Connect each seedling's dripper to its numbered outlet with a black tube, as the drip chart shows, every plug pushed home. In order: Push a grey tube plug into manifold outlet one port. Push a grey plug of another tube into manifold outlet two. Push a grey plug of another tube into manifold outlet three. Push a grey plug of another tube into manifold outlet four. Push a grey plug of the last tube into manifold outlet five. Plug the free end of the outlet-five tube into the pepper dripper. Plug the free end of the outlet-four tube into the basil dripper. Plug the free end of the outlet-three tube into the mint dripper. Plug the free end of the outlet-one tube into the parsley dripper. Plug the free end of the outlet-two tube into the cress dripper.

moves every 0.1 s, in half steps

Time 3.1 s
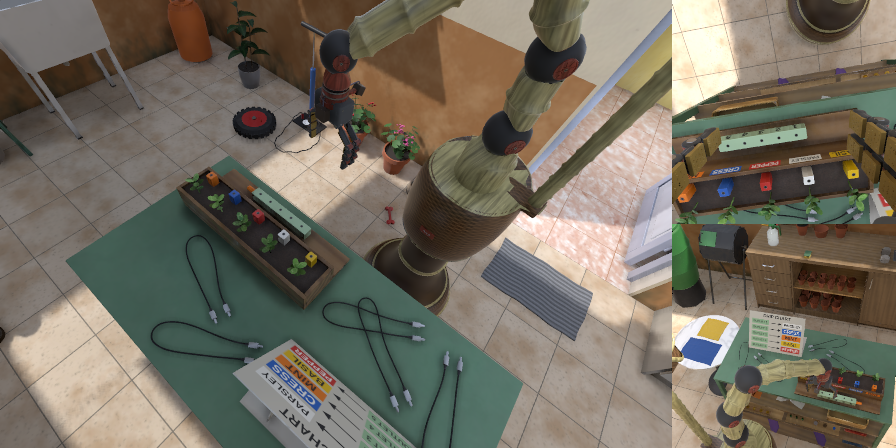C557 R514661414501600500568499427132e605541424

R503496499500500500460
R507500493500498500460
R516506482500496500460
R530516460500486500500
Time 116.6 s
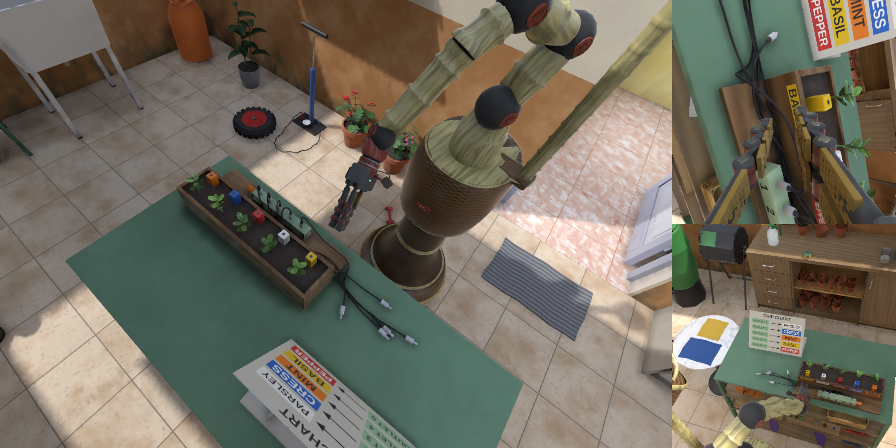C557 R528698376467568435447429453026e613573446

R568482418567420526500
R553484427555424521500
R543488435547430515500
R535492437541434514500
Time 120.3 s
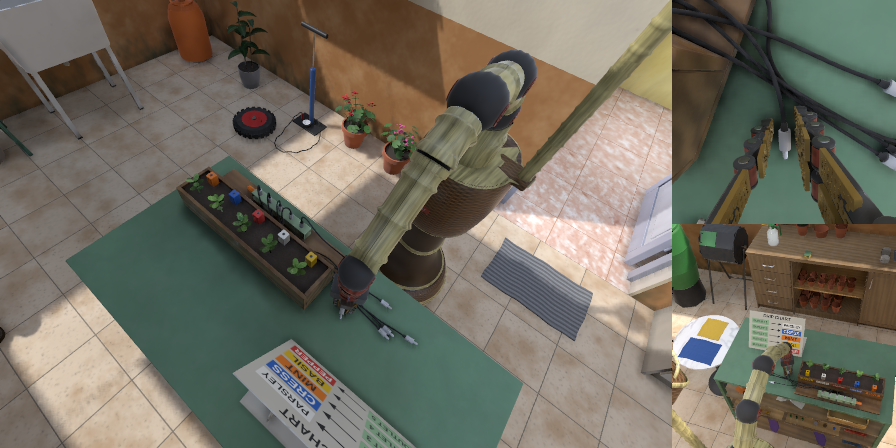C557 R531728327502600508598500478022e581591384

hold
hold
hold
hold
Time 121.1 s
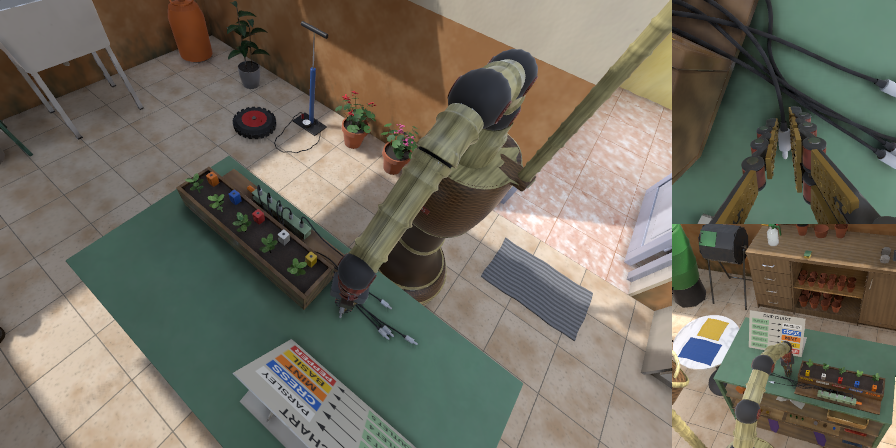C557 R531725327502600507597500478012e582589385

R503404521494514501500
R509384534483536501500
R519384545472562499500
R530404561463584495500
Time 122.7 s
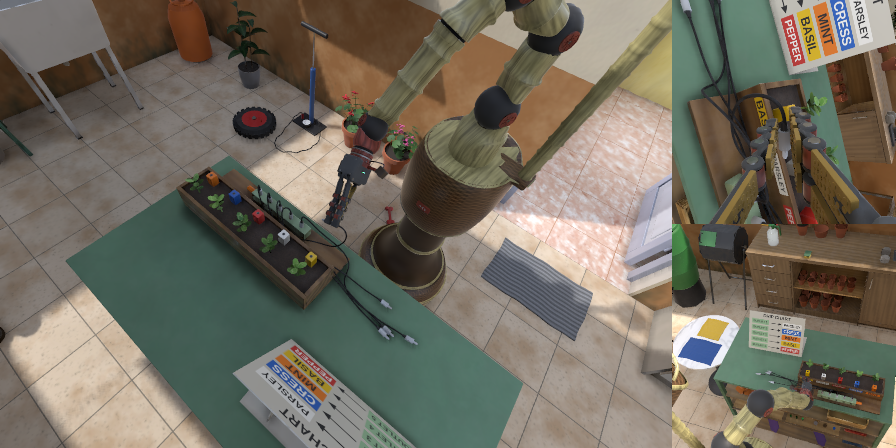C557 R518686376465555424438426474012e600562445

R405478587421564457500
R404476588421558457500
R402478585423552456500
R398482580424546459500
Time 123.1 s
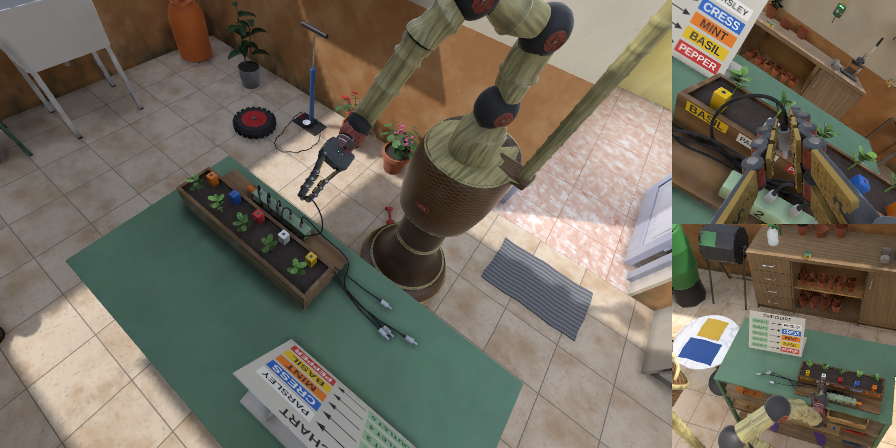C557 R498682394445526421421454540012e586572452

R391490561431534463500
R384500541440524472500
R380510507456514479500
R383522476472508487500
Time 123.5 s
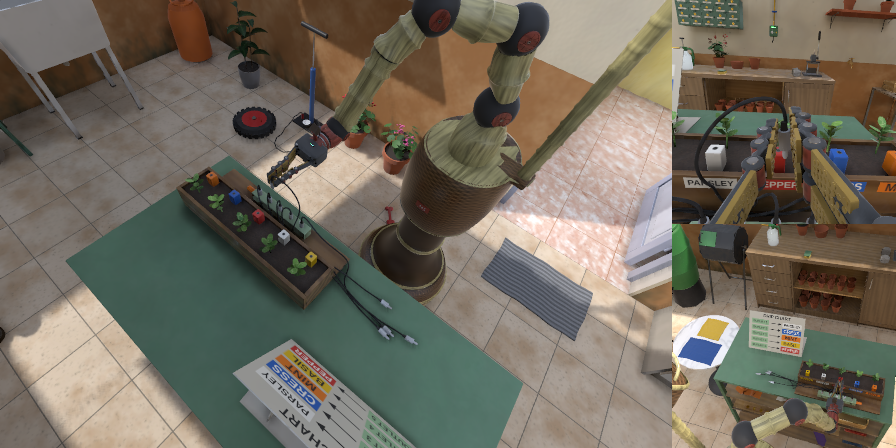C557 R476682404434508425425491565012e569585456

R418528446487502494500
R471530430497496498500
R510522435500494500500
R527512453500494500500
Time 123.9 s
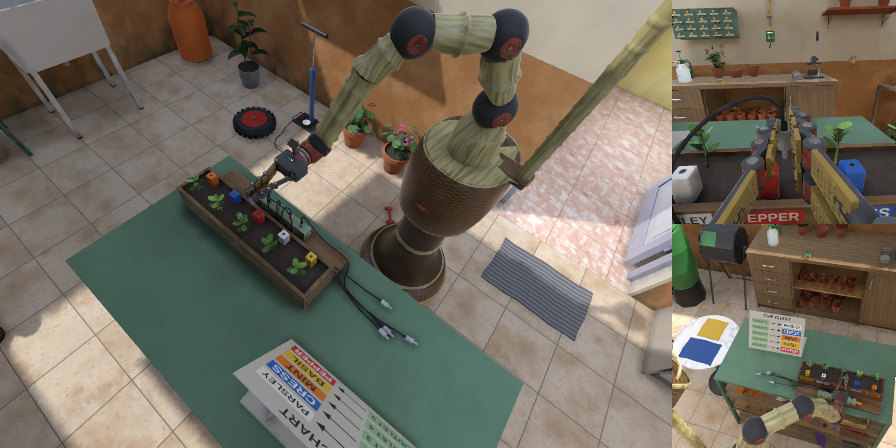C557 R463689392435504424424499565012e561595449

R526504474
hold
hold
R501498498500498500500
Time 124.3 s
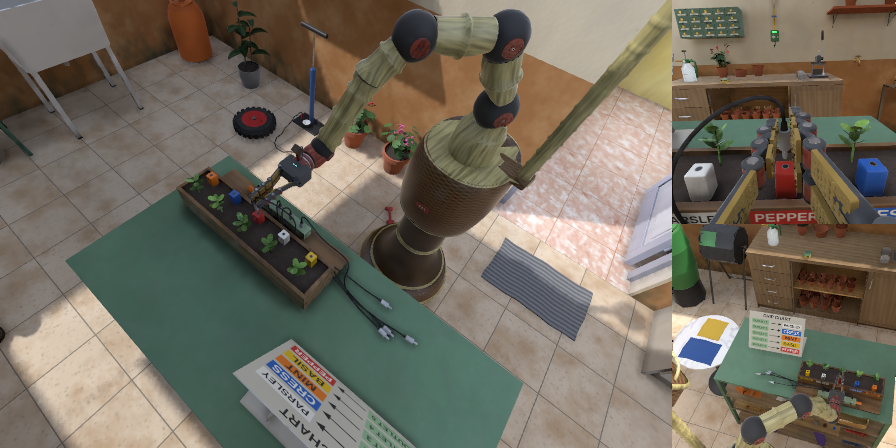C557 R466689389436504423423499564012e561595448

hold
hold
R506502499
R506510499501500503500
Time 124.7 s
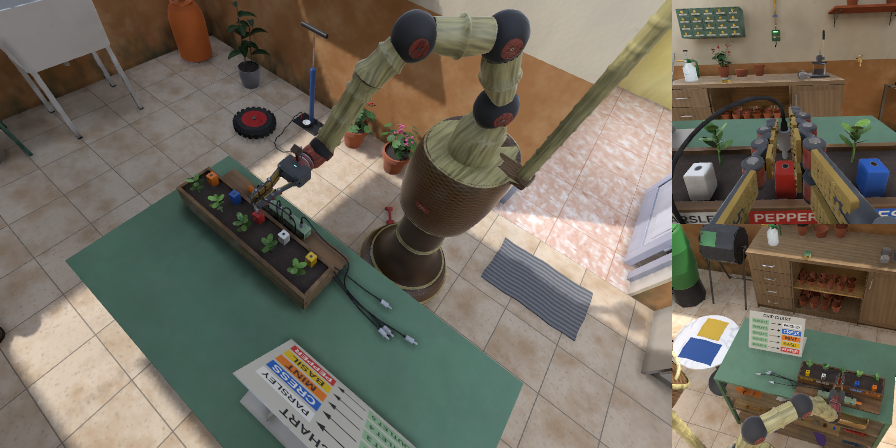C557 R466690389436504423423499564012e561595448

R504512498
R503510499
R503508499502500501500
R504508500
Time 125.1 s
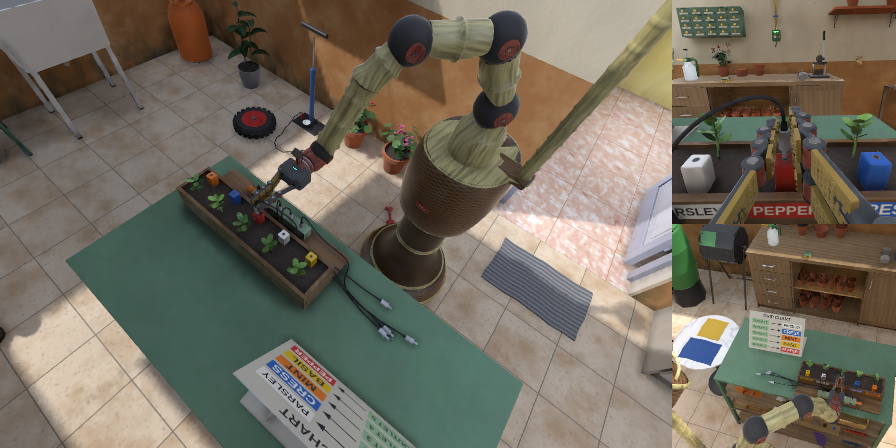C557 R466693389436503423423498564012e559598448

hold
R503506499
hold
hold
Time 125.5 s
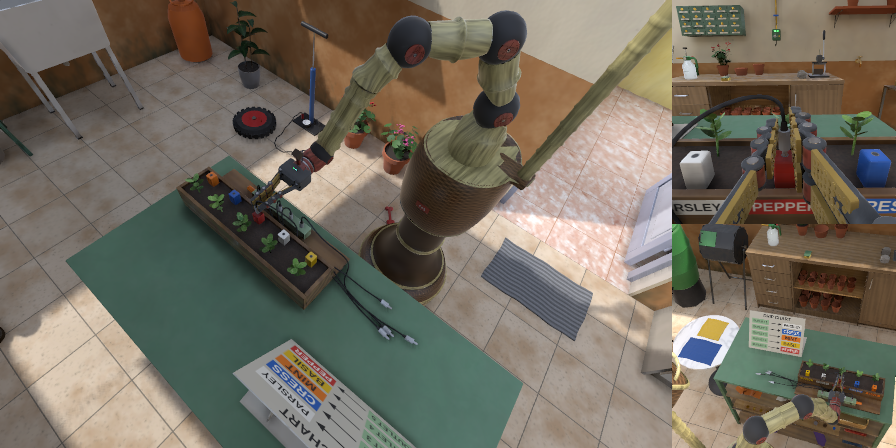C557 R466694389436504423423497564012e559599448

R504510498
R504522498
R503526499
R504526500
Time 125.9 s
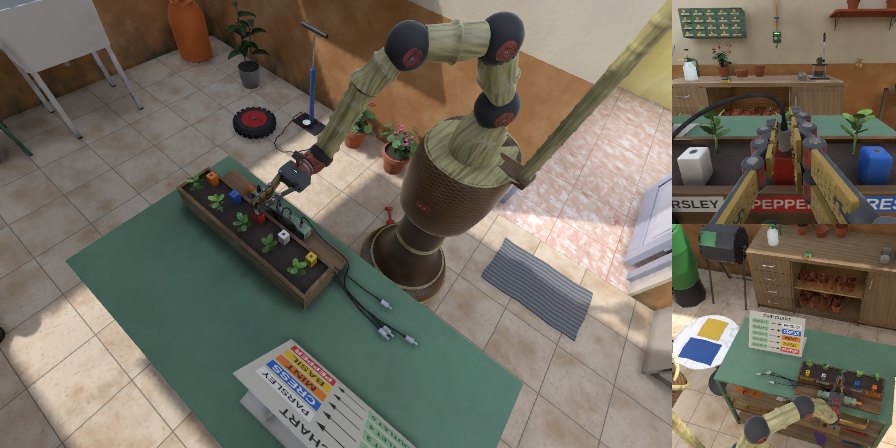C557 R465695389436502423423497564012e558601447

R506526499
hold
R506516499
R506512499
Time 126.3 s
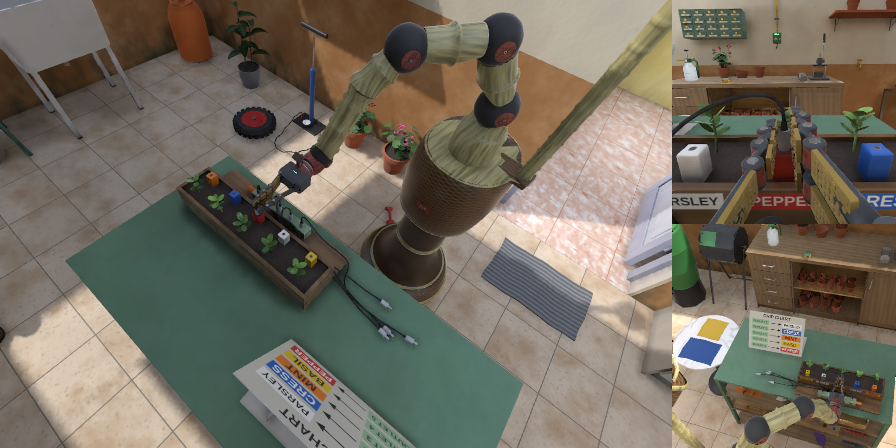C557 R466696389436501423423497564012e557603447

R504508498
R504502498
R504500498
hold
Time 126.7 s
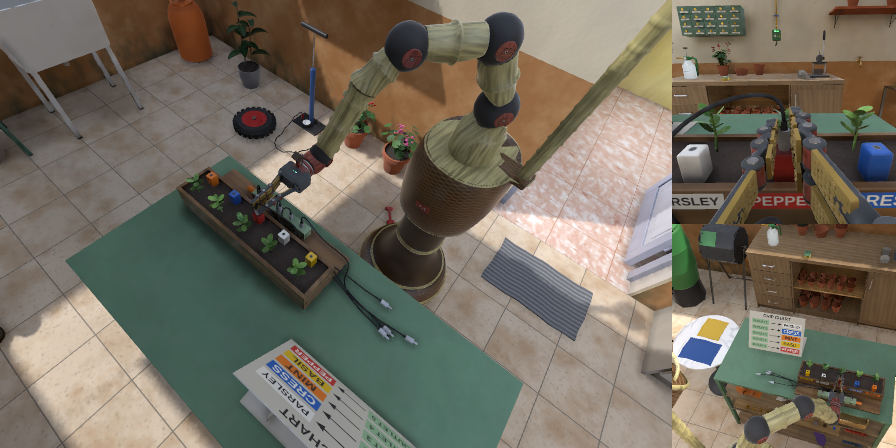C557 R465696389436503423423497564012e558601447

hold
hold
R506502499
R506508502
R506514502
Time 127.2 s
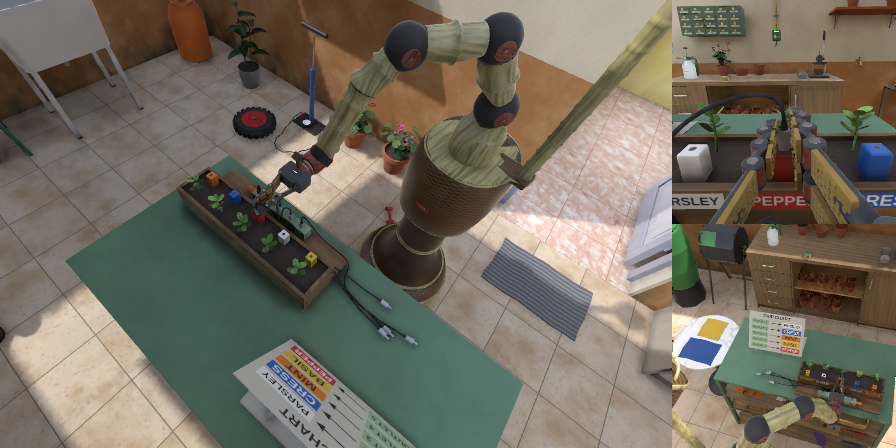C557 R466696389436502423423497564012e558601447

R506518502
R506522502
hold
hold
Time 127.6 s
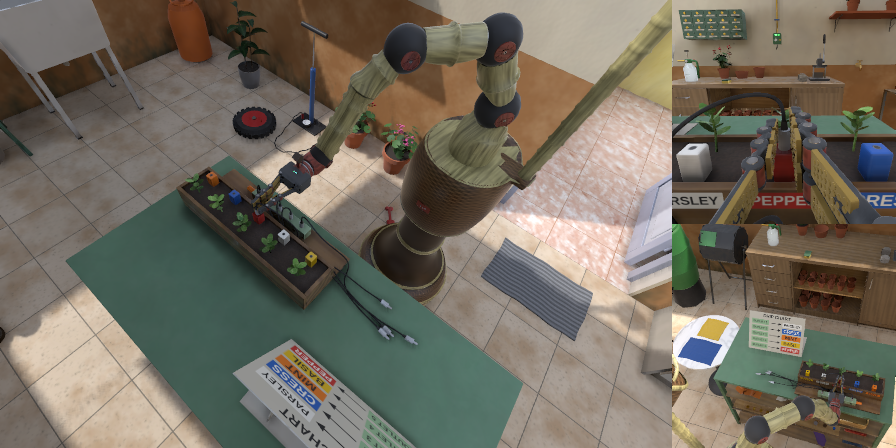C557 R466696389436501423423497563013e557603447

hold
R506516499
R506508499
R506502499
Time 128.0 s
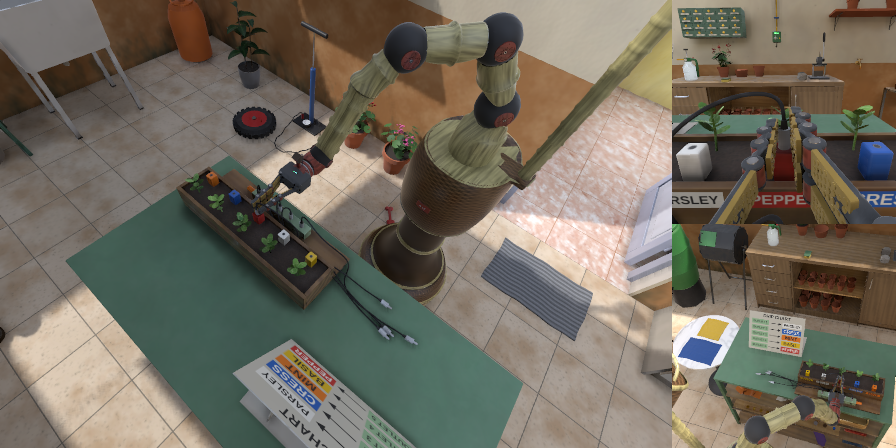C557 R466697389436502423423497564012e557603447

R506500499
hold
hold
R506500499501500498513
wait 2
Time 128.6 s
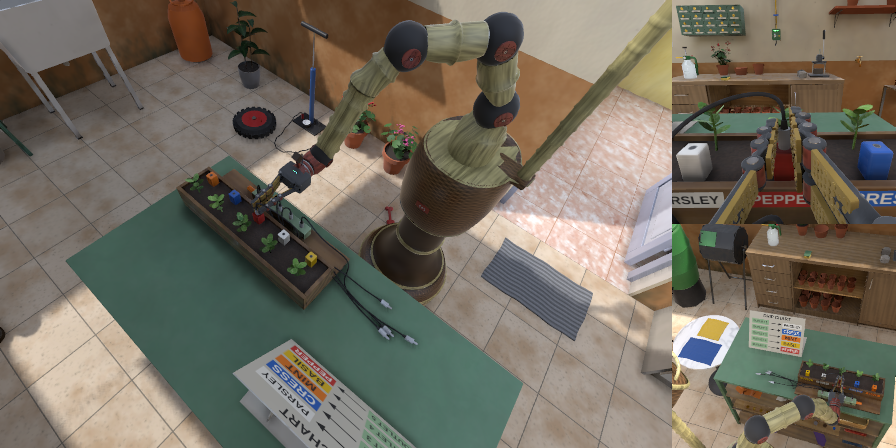C557 R466697389436503423423497564012e558601447

hold
hold
hold
hold
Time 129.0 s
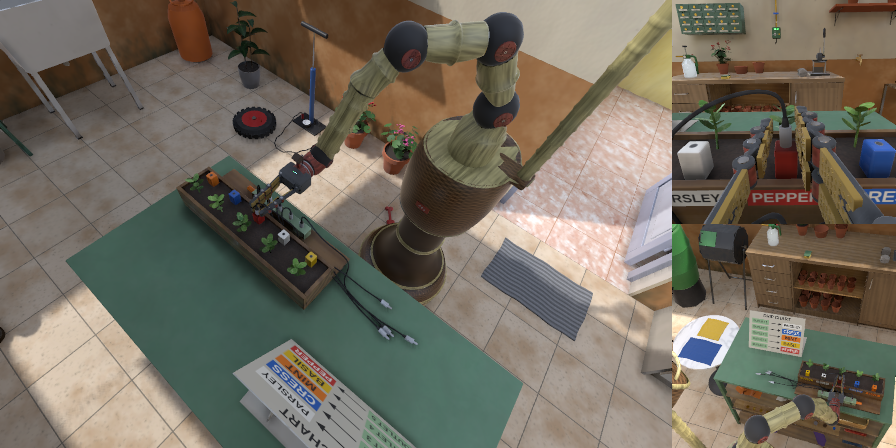C557 R466697389436504423423498564026e558601447

hold
R507494507
R517492518500502500500
R533486537500506500500
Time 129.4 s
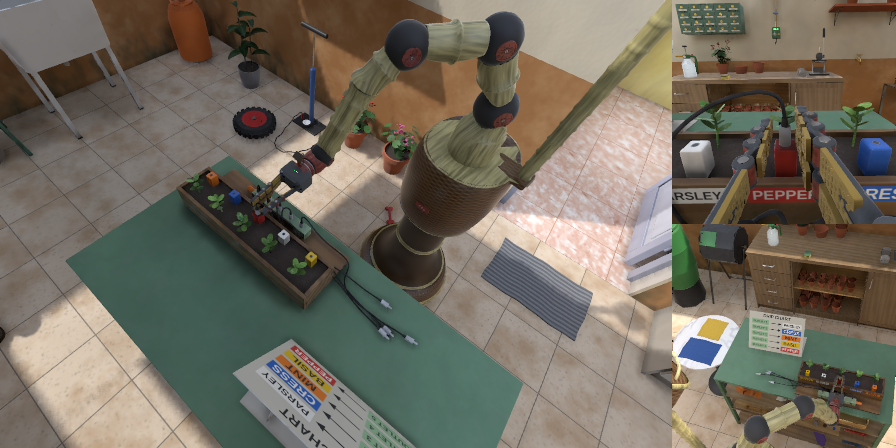C557 R467697390436504423423498564026e559600448

R553474559502510501500
R574466544514506509500
R595466499532494520500
R604474452554482534500
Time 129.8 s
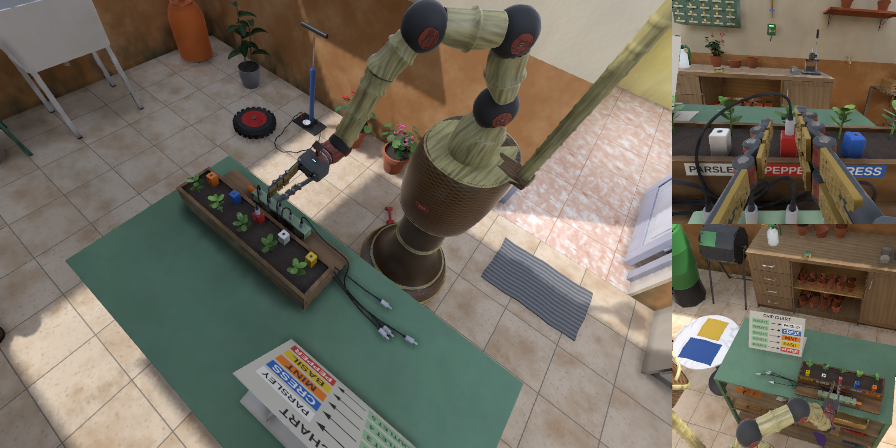C557 R481691398433508426426486565026e568589452

R598484432572472548500
R585488428580462557500
R578492433580454560500
R574494435580450560500
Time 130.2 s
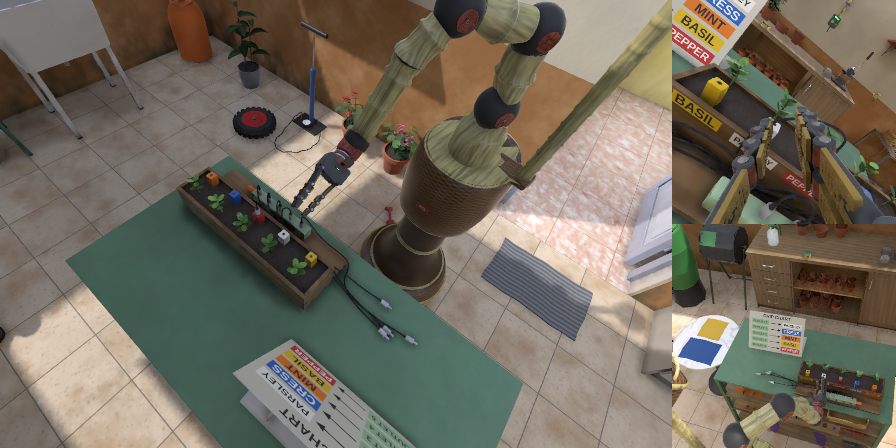C557 R499689384445526420431433525026e582577447

R573498437578446561500
R572500439576442560500
R569504439572440558500
R567504443571436556500
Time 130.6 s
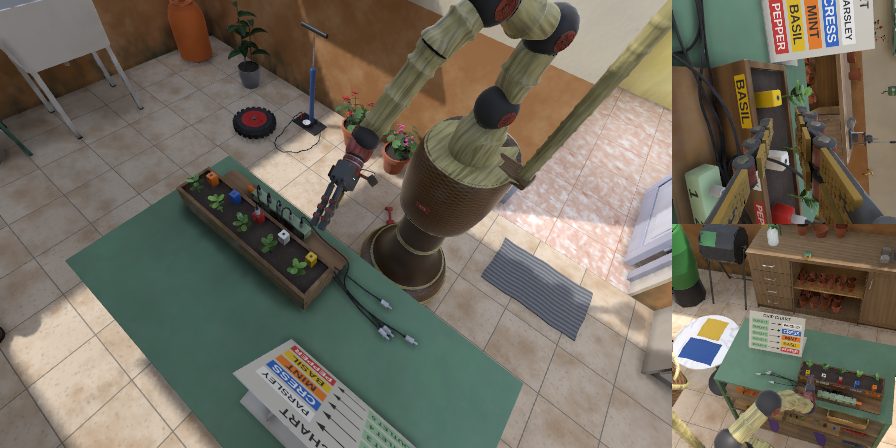C557 R512690373459546422463413468026e595568442

R564508448568432553500
R560508450565428551500
R557512451562422548500
R555512454558418543500
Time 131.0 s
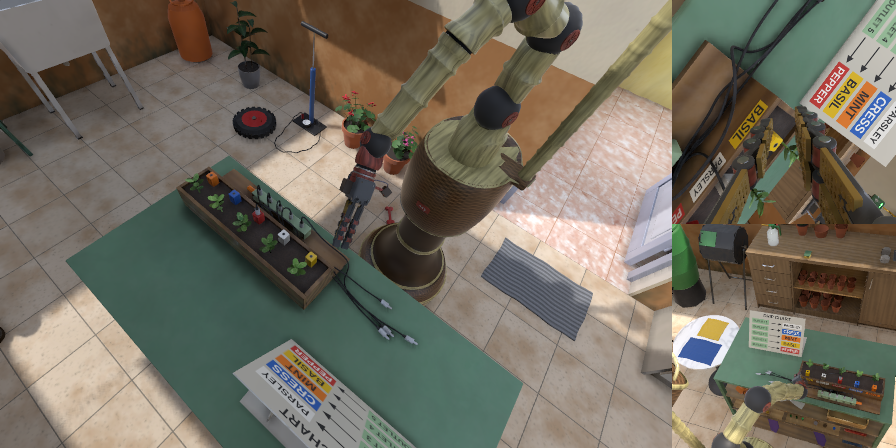C557 R525693362473569433522436426026e603563437

R554514456555416540500
R553516458552412538500
R553518458550408534500
R551520461546406529500
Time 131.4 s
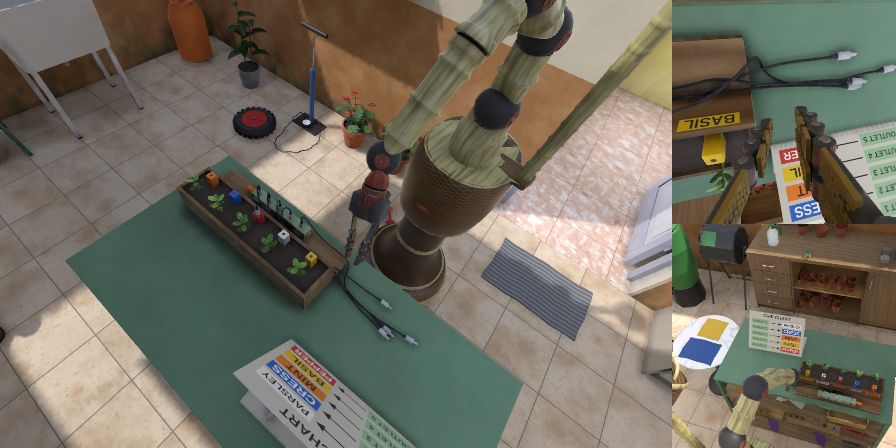C557 R537697351488588454584485448026e601557426

R550522463543404525500
R550522465541404521500
R548522464539402517500
R550526463536400514500
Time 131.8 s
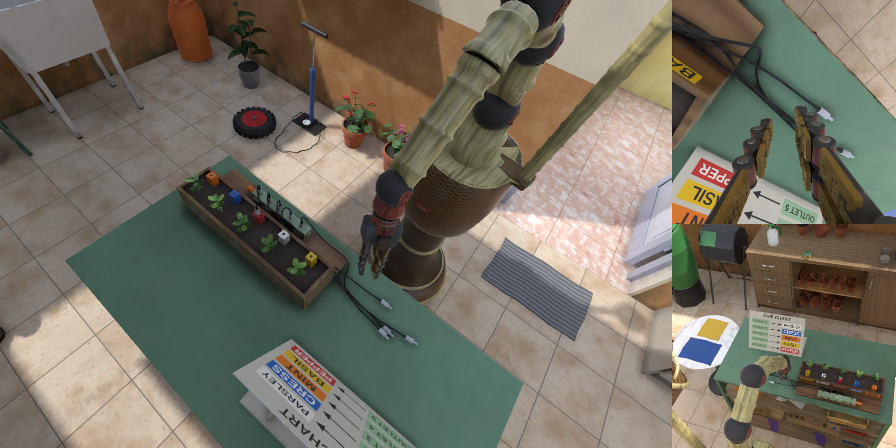C557 R547702343497597477599506515026e599558412

R552534459534398510500
R553548458529410506500
R551564457521428504500
R540566471513454501500
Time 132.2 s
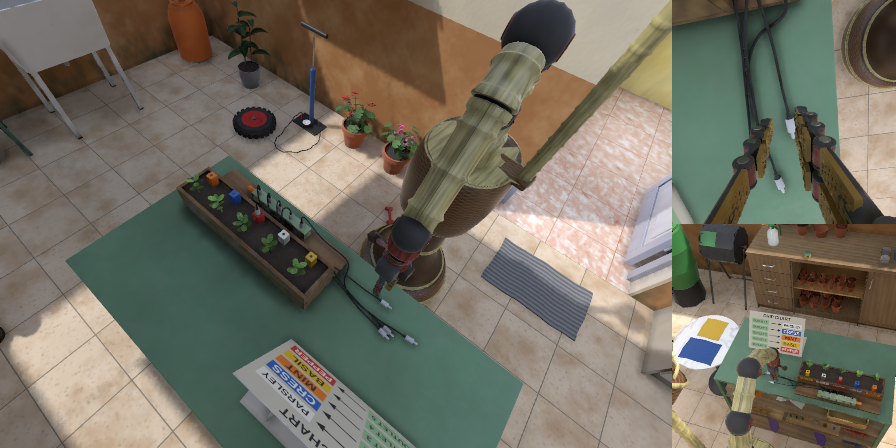C557 R558712333500600498569501572026e600568396

R521550489504478500500
R504528500
R500508504
hold
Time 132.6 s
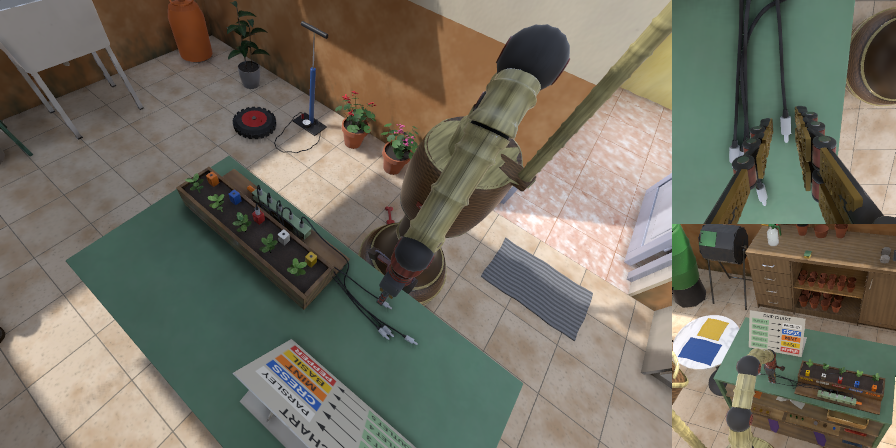C557 R560720332500600501561500579026e599573391

hold
hold
hold
R500504504
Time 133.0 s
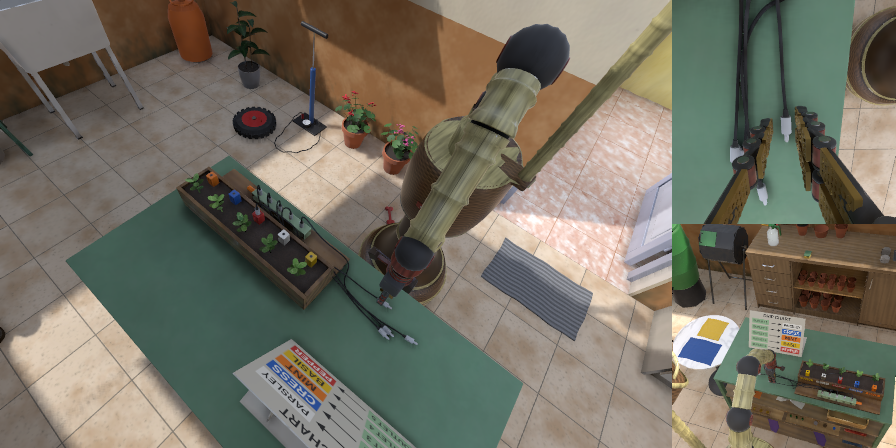C557 R560720331500600500562500579026e599573391

R498514506
R500528507
R500536504
R501534503
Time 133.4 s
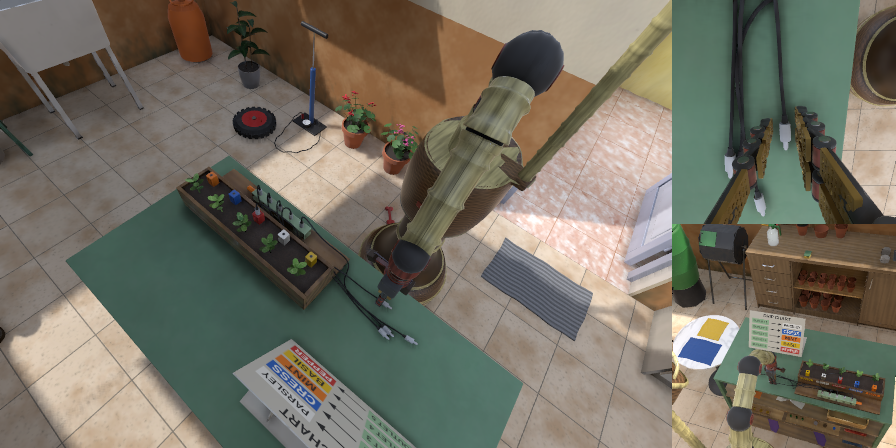C557 R560725332500600500562500579026e597576389

R501522503
R502508504
hold
hold
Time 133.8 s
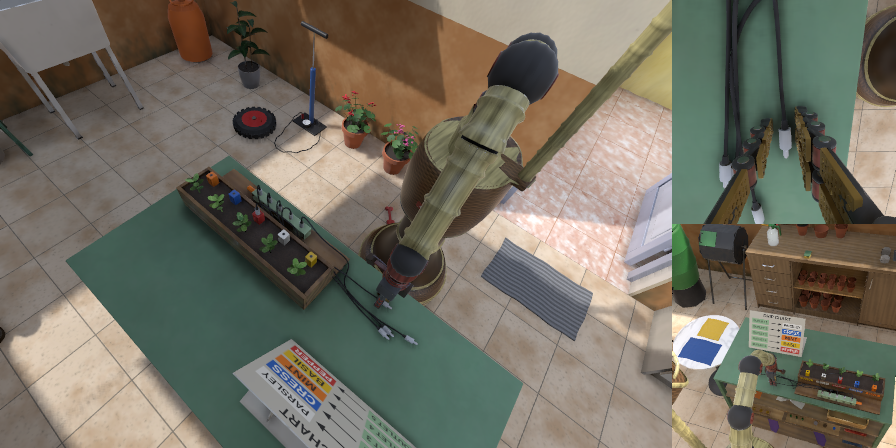C557 R560729332500600500562500579025e597578388

R499496502500500500474
hold
hold
hold
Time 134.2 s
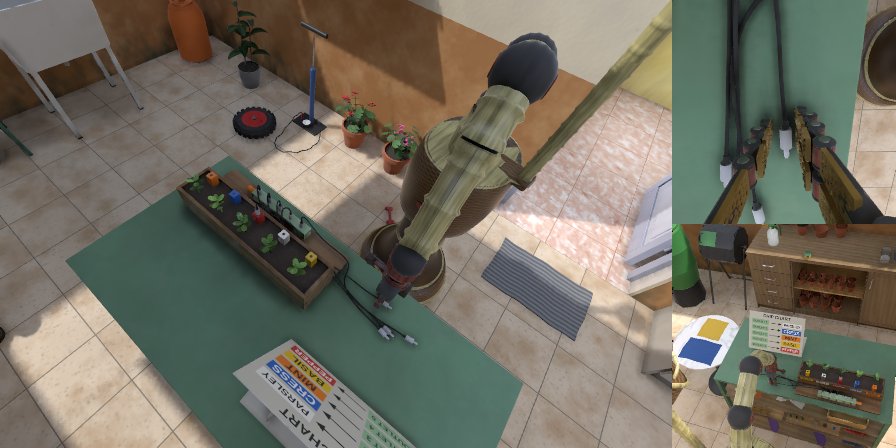C557 R560729332500600500562500579026e596578388

hold
hold
hold
hold
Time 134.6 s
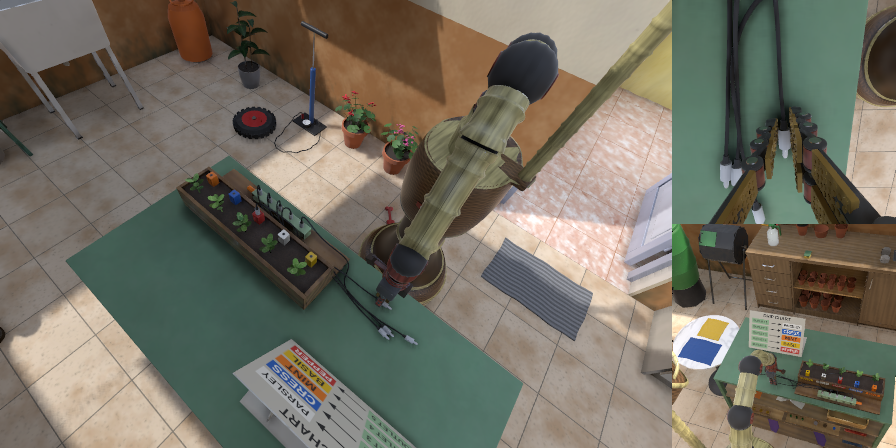C557 R560729332500600500562500579013e596578388

hold
hold
hold
hold
R501482503
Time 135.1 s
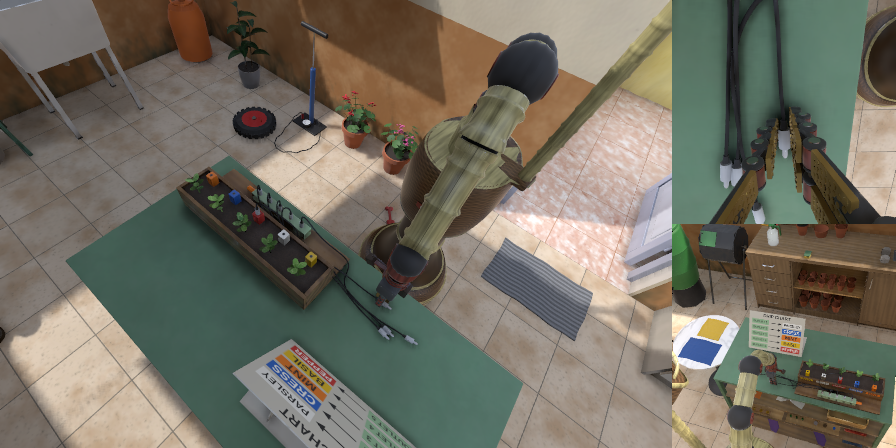C557 R560729332500600500562500579012e596578388

R501464503
R500434504498498503500
R498412511497492508500
R489396517492478521500
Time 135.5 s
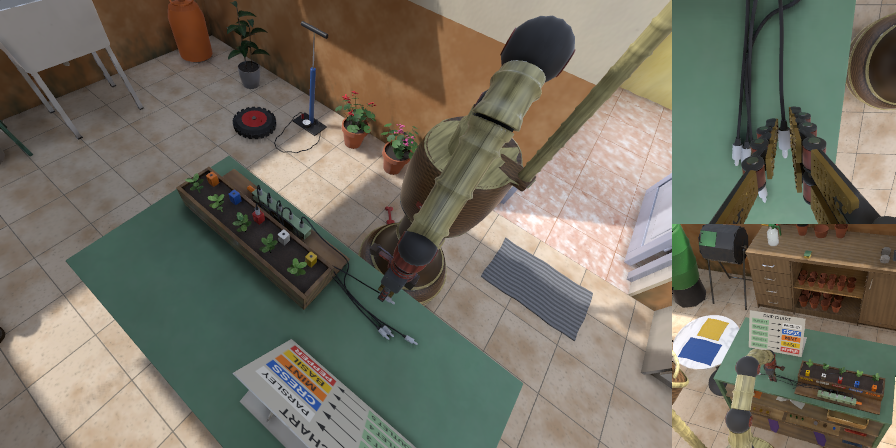C557 R559715333495600498558504581012e600570393

R482396529488464535500
R477412537487460544500
R474432538490462546500
R474450538492466542500
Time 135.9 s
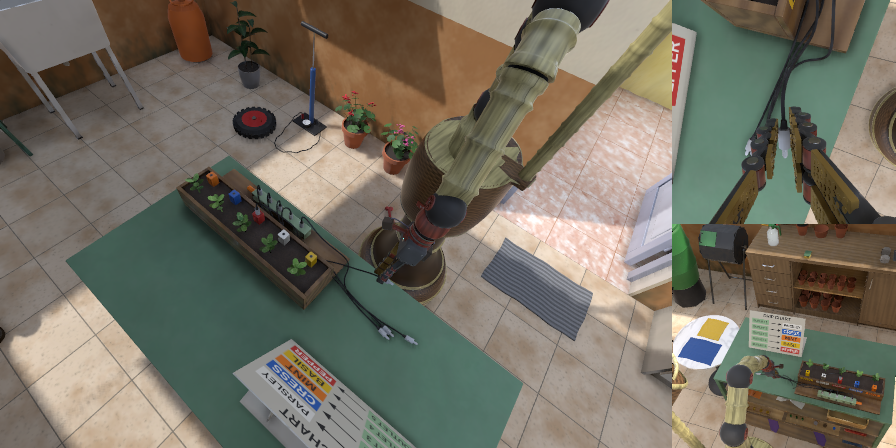C557 R555699339472595486533524591012e612556409

R473460535494472539500
R475466536495478537500
R474468541497480538500
R471468546498482541500
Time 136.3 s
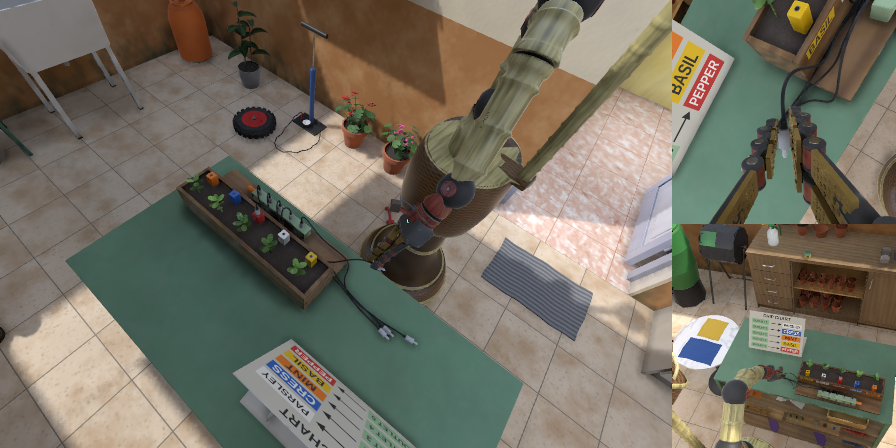C557 R549692347449582474505533594012e621558424

R468468551498484544500e536534563
R463470559498486548500
R455472564500486552500e526536552
R445472572501486558500
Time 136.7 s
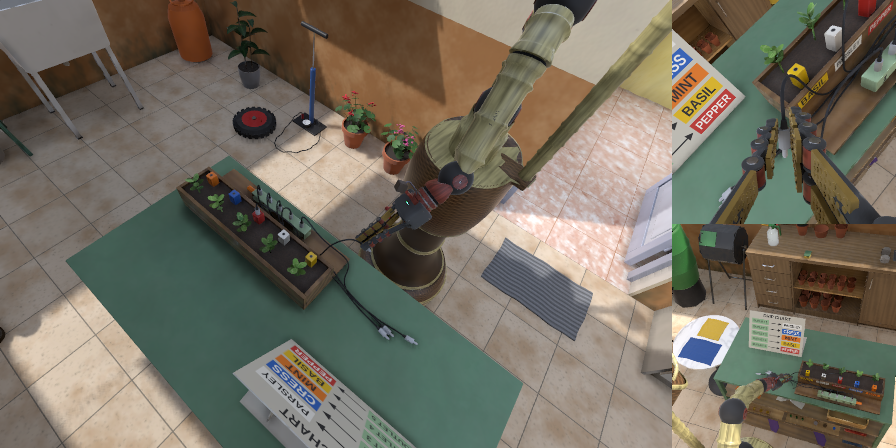C557 R541686359427560467483531594012e629566439

R438470576502488560500
R430474574504494561500
R420480563507498564500
R412492534509502560500
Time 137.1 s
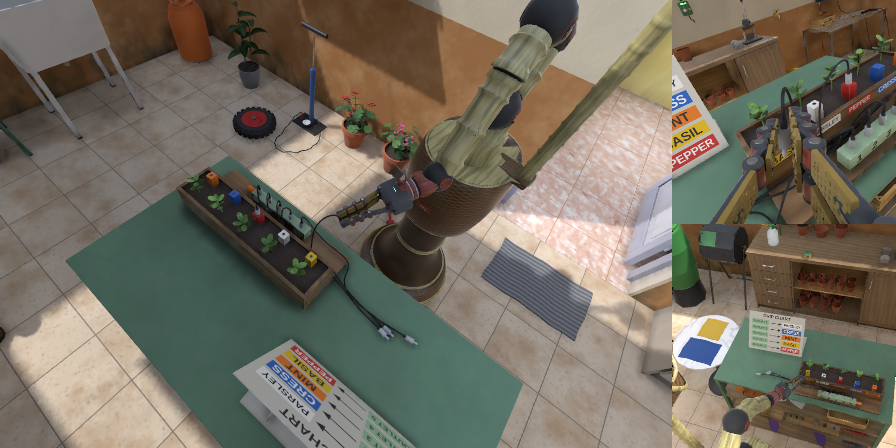C557 R525681372410526465468516593012e630578444

R406510502511504557500
R403524477511504550500
R405536456508504536500
R423538442505502522500
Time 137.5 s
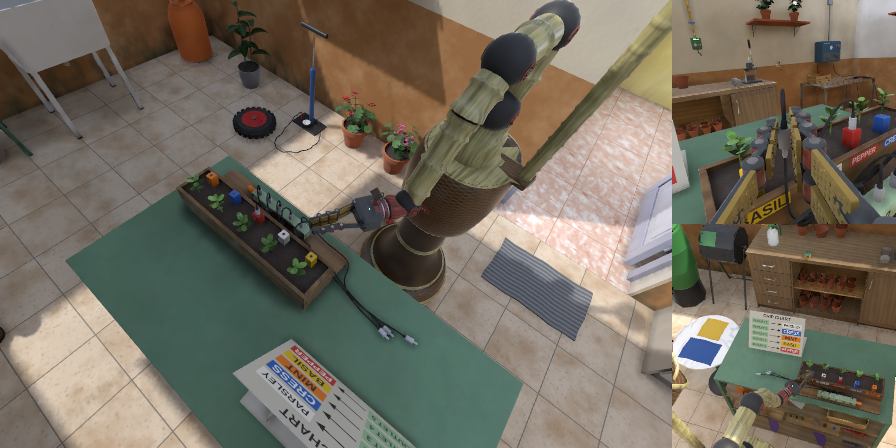C557 R506687365405501468468500595012e610592426

R473530434501494510500
R520518439499490502500
R536508459500490500500
R527502477500492500500
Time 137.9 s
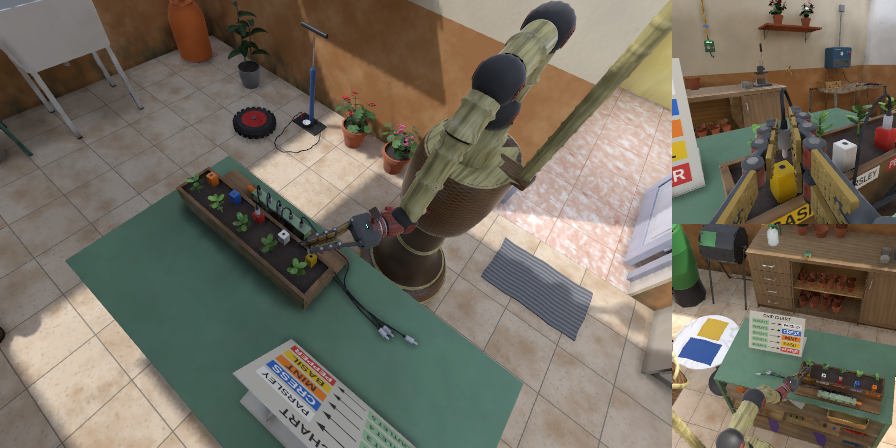C557 R508691354407499463463499593012e606600418

Re455470443
R500500500
hold
hold
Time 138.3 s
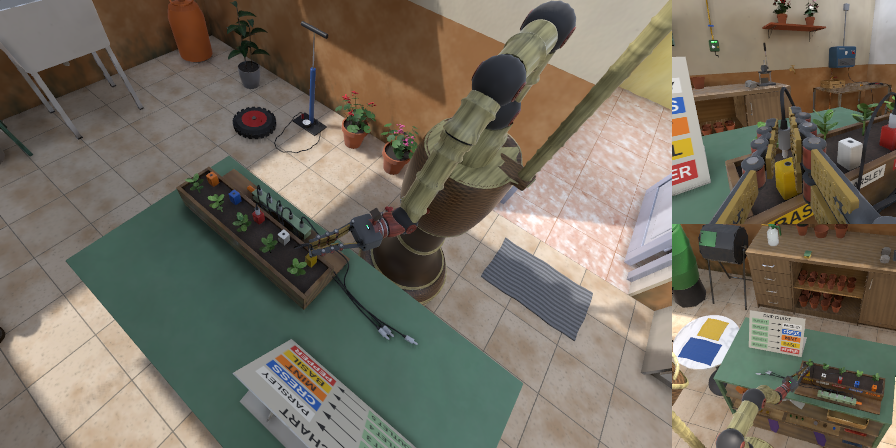C557 R508691353408499462462499592012e606600418

R500500504e493504493
R497502508502500501500
R497504508
R498504506
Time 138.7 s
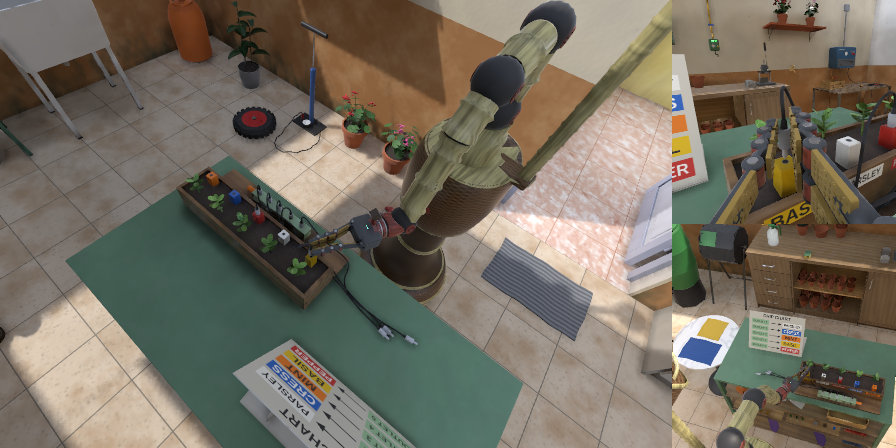C557 R508692354408499462462498592012e605600417

R500504504
R501506503
R501508503
R501508503
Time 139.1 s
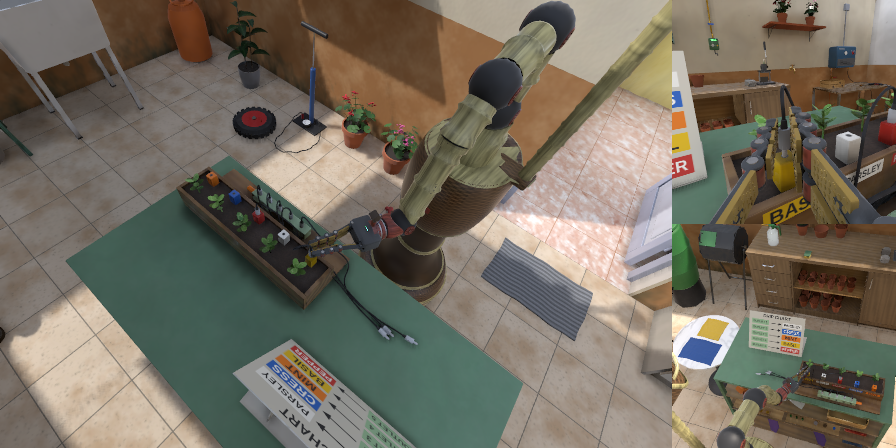C557 R508694354408499462462498592012e605602417

R501504503
hold
hold
R501512503e490510489
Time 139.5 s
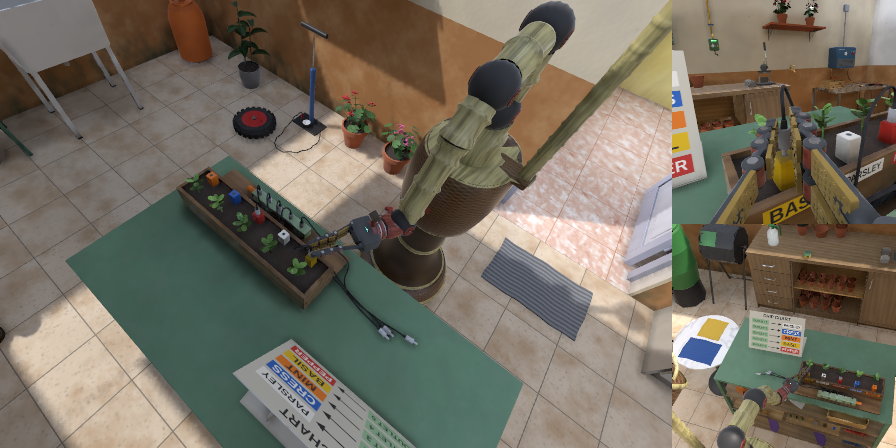C557 R508694354408498462462498592012e605602416

R501522503e484516480
R501528503e481518478
R502528504e484514480
R502528504
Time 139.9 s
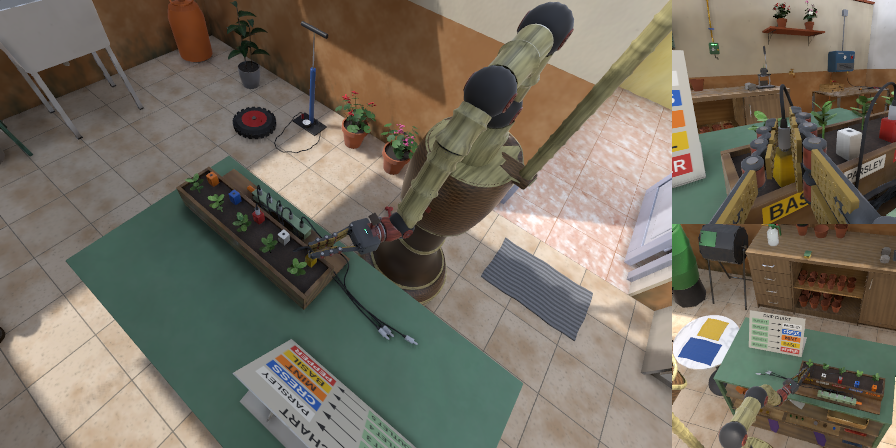C557 R508697354408496462462499592013e602605413

hold
R502512504
R502510504
R502504504
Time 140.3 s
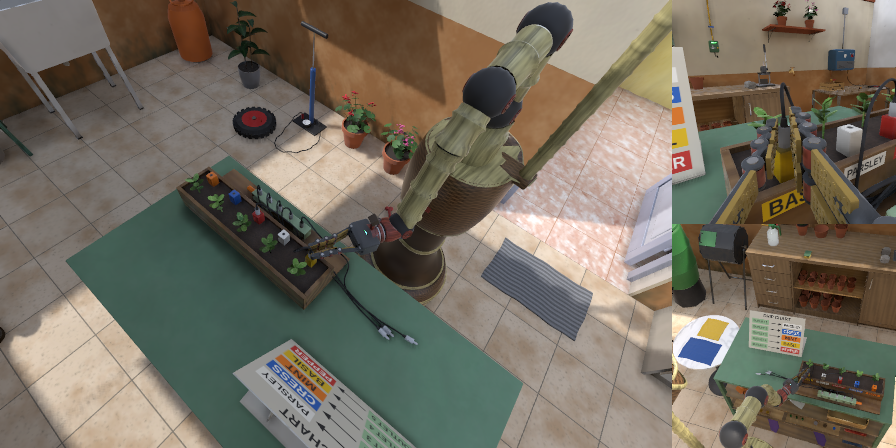C557 R508698354408497462462498592012e601605412

R501498503
hold
hold
R502498504500500500514
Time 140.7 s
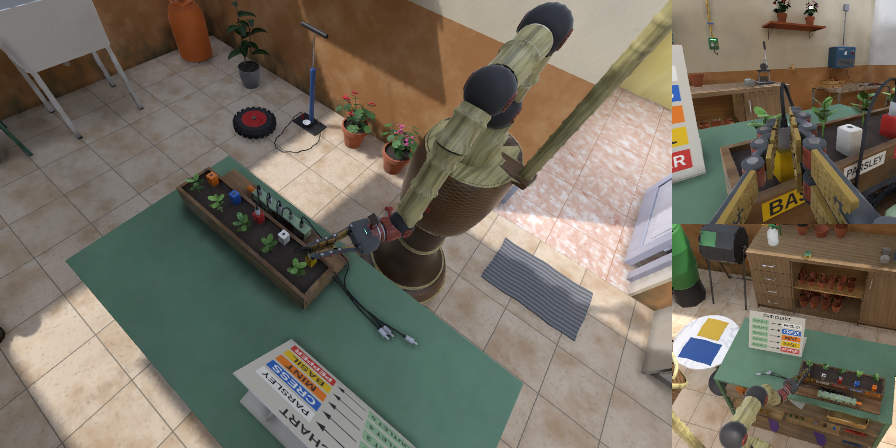C557 R508697354408498462462498592012e602604413

hold
hold
hold
Re483488482
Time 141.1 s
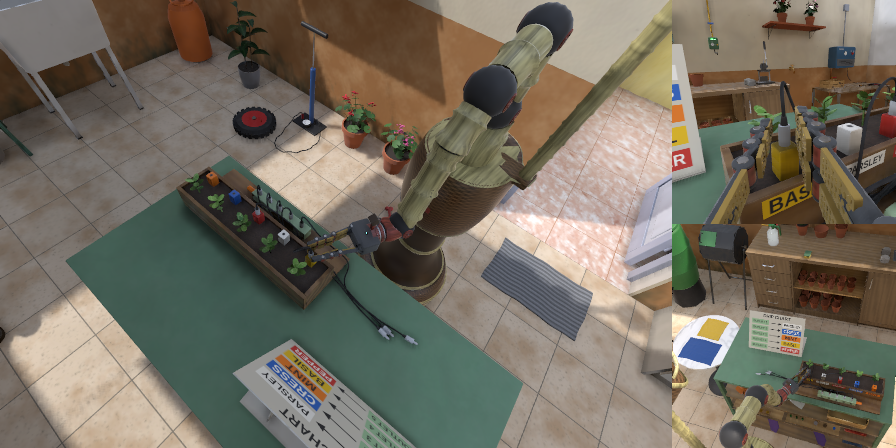C557 R508698354408498462462498592027e602604413

hold
R501496503
R512494507
R526492514500498500500
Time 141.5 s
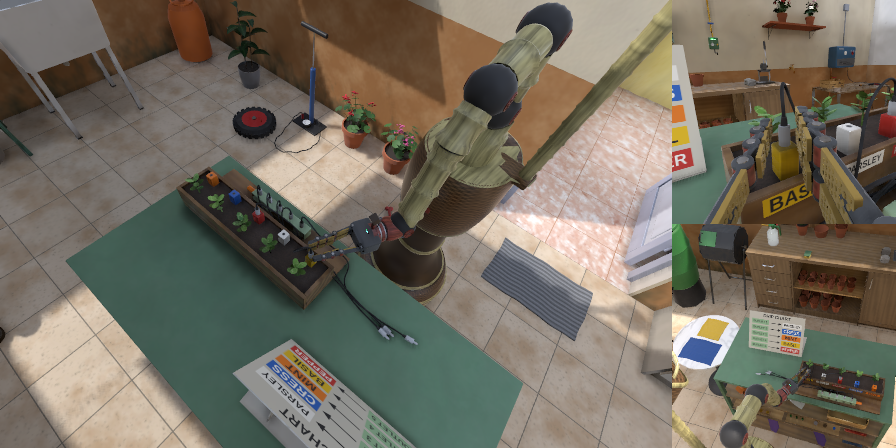C557 R510697354408499462462498592026e601602412

R553484524499496497500
R575472528498492496500
R593464521494490480500
R599466508491488461500
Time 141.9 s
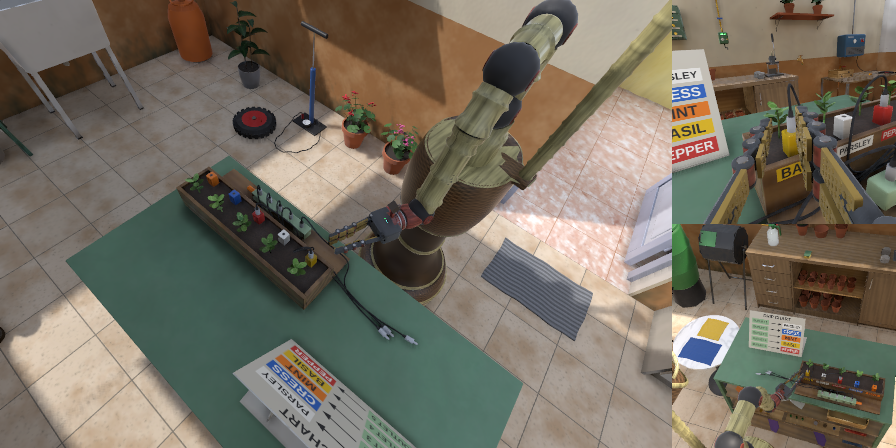C557 R526692359410507456456505590026e610593418

R591470491488492448500
R578486478489498439500
R563498460491506435500
R553508446494510435500
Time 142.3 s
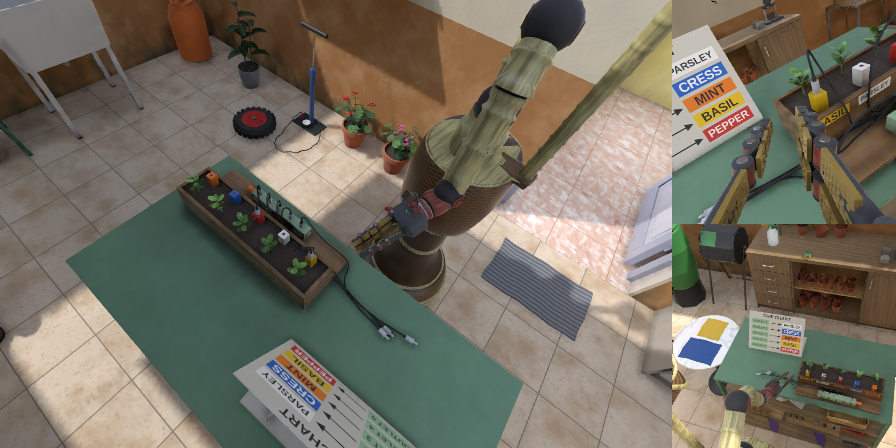C557 R542691353420540455464528589026e622573427

R542518434497516434500
R533522433500522436500
R523522437500524441500
R516520444498522447500
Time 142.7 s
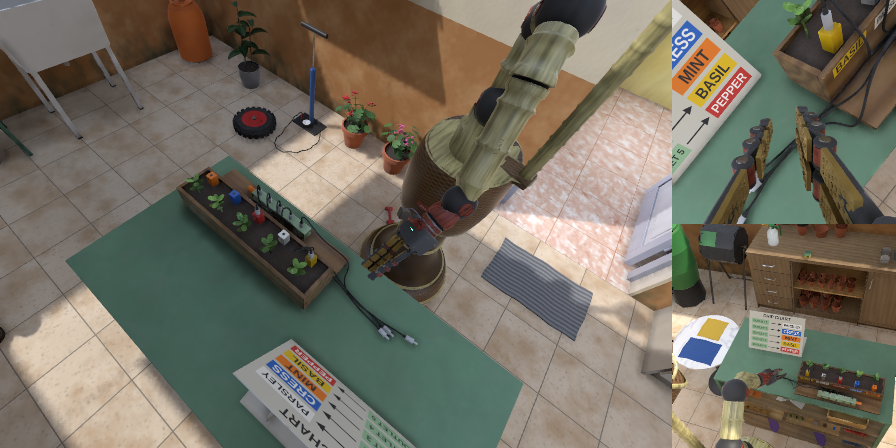C557 R548696340438570466493539592026e621563420

R510516454499522452500
R506512464501522461500
R506512468501520465500
R505514470501520468500
